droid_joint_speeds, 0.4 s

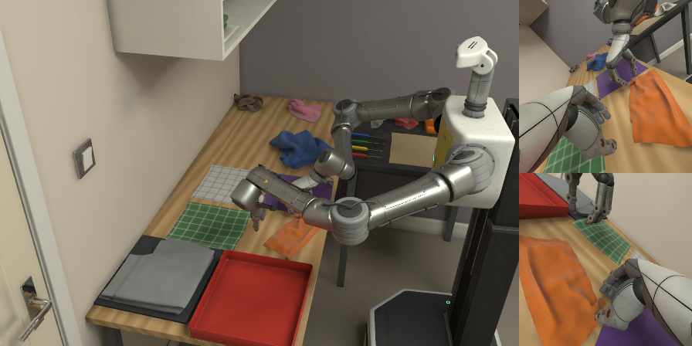R joints 65 36 -85 116 30 -83 97, 589 -8 41, -3 0 -100, 100 6 -2, 32, tips 15 27 135, 25 75 135, 6 75 135, -11 75 131. L joints 67 45 -59 72 114 -68 -61, 716 162 97, -1 -9 -100, 3 100 -9, 39, tips 14 -23 134, 25 -78 135, 6 -78 135, -11 -79 131. Torso joints 682. Base. Camera 493 1594 1195, 13 -84 -53, -99 -15 0

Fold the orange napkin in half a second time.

[-0.08, -0.08, -0.02, -0.18, -0.08, 0.03, 0.06, 0.69, 0.000, 0.000, 0.000, 0.000, 0.000, 0.000, 0.000, 0.000, 0.000, 0.000, 0.000, 0.000, 0.00, 0.00, 0.00, 0.00, 0.00, 0.00, 0.00, 0.63, 0.000, 0.000, 0.000, 0.000, 0.000, 0.000, 0.000, 0.000, 0.000, 0.000, 0.000, 0.000, 0.000, 0.000, 0.000, 0.000]
